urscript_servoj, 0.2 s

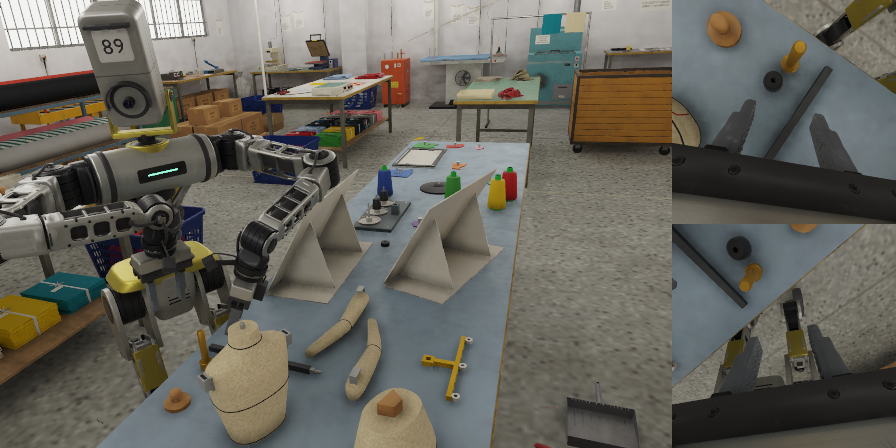R joints 90 38 -95 126 94 -87 85, 303 -106 180, -12 -1 -99, 5 -100 1, 51. L joints 86 21 -102 89 -73 67 112, 400 -5 124, -25 -28 -93, -76 65 0, 60. Torso joints 455. Base. Camera 1298 -393 712, -74 56 -37, 63 78 -6
servoj([1.5743, 0.6613, -1.6538, 2.1935, 1.6455, -1.5210, 1.4759]) # right
rq_move(138) # right
servoj([1.4991, 0.3615, -1.7754, 1.5578, -1.2689, 1.1753, 1.9574]) # left
rq_move(116) # left
set_torso([0.455])
set_base([0.000, 0.000, 0.0000])

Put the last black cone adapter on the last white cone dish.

servoj([1.5453, 0.5967, -1.6518, 2.0758, 1.8002, -1.6194, 1.1910]) # right
servoj([1.4341, 0.2796, -1.8018, 1.4771, -1.3123, 1.1193, 1.9568]) # left
